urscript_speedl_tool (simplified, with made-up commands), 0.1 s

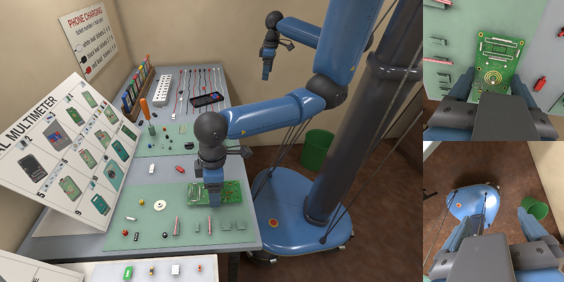R 254 411 975, 0 100 0, 36 0 93, 94. L -13 492 356, 0 100 0, -4 0 100, 74. Base. Camera 509, -3 65 76, 100 4 0

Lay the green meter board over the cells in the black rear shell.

right: speedl(in_tool([0.000, 0.000, 0.000, 0.00, 0.00, 0.00]), a=5)
right: rq_move(0)
left: speedl(in_tool([0.000, 0.027, -0.070, 0.00, 0.00, 0.00]), a=5)
left: rq_move(71)
set_base([0.000, 0.000, 0.00])
